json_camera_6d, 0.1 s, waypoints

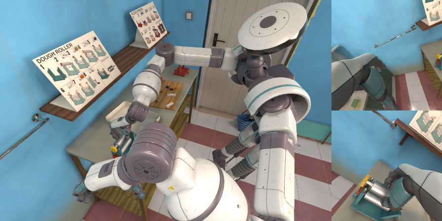R -253 154 1055, -1 74 67, -93 -26 28, 33, tips 22 31 153, 34 84 154, 9 85 155. L -140 225 499, 0 74 67, 100 1 -1, 119, tips 21 14 152, 30 -130 154, 6 -130 154. Base. Camera 1796, 0 -75 -67
{"right": {"position": [-0.253, 0.154, 1.055], "rotation": [-0.378, 0.616, -0.691, -0.926, -0.260, 0.275], "gripper": 0.033, "thumb": [0.022, 0.031, 0.153], "index": [0.034, 0.084, 0.154], "middle": [0.009, 0.085, 0.155]}, "left": {"position": [-0.140, 0.225, 0.499], "rotation": [0.012, -0.667, 0.745, 1.000, 0.010, -0.006], "gripper": 0.119, "thumb": [0.021, 0.014, 0.152], "index": [0.030, -0.130, 0.154], "middle": [0.006, -0.130, 0.154]}, "base": [0.000, 0.000, 0.000]}

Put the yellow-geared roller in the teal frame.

{"right": {"position": [-0.253, 0.155, 1.056], "rotation": [-0.370, 0.617, -0.694, -0.929, -0.255, 0.268], "gripper": 0.018, "thumb": [0.024, 0.059, 0.145], "index": [0.032, 0.071, 0.151], "middle": [0.008, 0.070, 0.149]}, "left": {"position": [-0.140, 0.225, 0.500], "rotation": [0.013, -0.667, 0.745, 1.000, 0.012, -0.007], "gripper": 0.119, "thumb": [0.021, 0.014, 0.152], "index": [0.030, -0.130, 0.154], "middle": [0.006, -0.130, 0.154]}, "base": [0.000, -0.001, -0.001]}
